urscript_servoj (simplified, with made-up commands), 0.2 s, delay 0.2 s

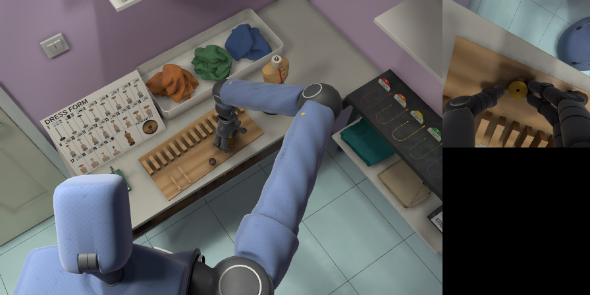R joints 84 18 -123 82 -55 -2 0, 788 -79 34, 0 -1 -100, -91 41 -1, 44, tips 0 -34 176, 15 33 178, -15 33 178. Torso joints 913. Base. Camera -58 -271 1668, 44 12 -89, 16 -99 -5
servoj([1.4649, 0.3144, -2.1418, 1.4325, -0.9655, -0.0346, -0.0066])
rq_move(181)
set_thumb([0.000, -0.034, 0.176])
set_index([0.015, 0.033, 0.178])
set_middle([-0.015, 0.033, 0.178])
set_torso([0.913])
set_base([0.000, 0.000, 0.0000])

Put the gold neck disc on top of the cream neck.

servoj([1.4609, 0.3130, -2.1425, 1.4277, -0.9620, -0.0369, -0.0087])
rq_move(180)
set_thumb([0.000, -0.035, 0.176])
set_index([0.015, 0.032, 0.178])
set_middle([-0.015, 0.034, 0.178])
set_base([0.000, 0.000, 0.0003])
